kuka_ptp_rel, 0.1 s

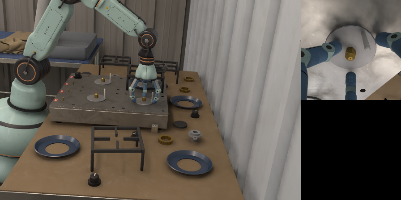R joints 7 11 101 2 57 81, 443 -53 101, 0 0 -100, 2 -100 0, 62, tips 0 -23 147, 40 23 148, -41 24 147. Torso joints 181. Base. Camera 450 -1466 659, 1 93 -37, 100 2 7

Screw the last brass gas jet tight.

GRIP(53.2)
SET_index({index_x -1.7, index_y -0.9, index_z 0.3})
SET_middle({middle_x 1.5, middle_y -0.9, middle_z 0.2})
